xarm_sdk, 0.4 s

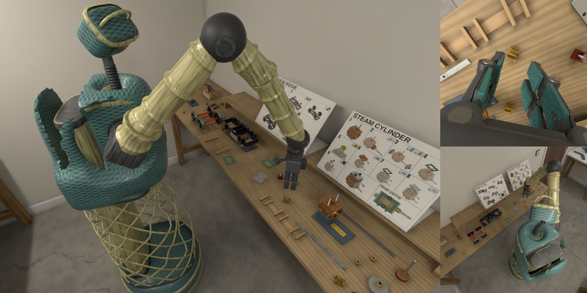R 703 -318 127, 1 -1 -100, 49 87 0, 36. Base. Camera 266 -975 883, 16 79 -60, 97 -22 -4
arm.set_servo_cartesian([703.4, -318.1, 127.5, -179.9, 0.8, 150.9])
arm.set_gripper_position(277)
base.move(0.0, 0.0, 0.0)

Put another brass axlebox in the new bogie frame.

arm.set_servo_cartesian([701.2, -324.0, 124.4, -179.5, 0.5, 146.4])
